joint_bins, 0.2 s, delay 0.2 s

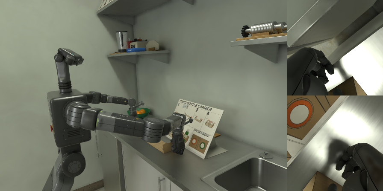R joints 73 34 -83 68 86 -77 120, 559 -175 933, -1 72 -69, 3 -69 -72, 16, tips 17 24 106, 17 68 107, 6 44 74, -10 40 66, -21 39 59. L joints 77 46 -91 67 -86 74 -70, 545 292 931, 2 -72 -69, 2 -69 72, 17, tips 17 -25 106, 17 -69 108, 6 -43 74, -10 -40 66, -21 -39 60. Torso joints 384. Base. Camera -130 -1118 1507, 46 87 -19, 88 -47 -6

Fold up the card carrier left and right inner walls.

128 129 128 128 128 128 127 48 128 128 128 128 126 128 128 128 128 128 128 128 128 128 128 128 129 128 127 128 128 127 45 128 128 128 128 128 128 128 128 128 128 128 128 128 128 128 128 128 128 128
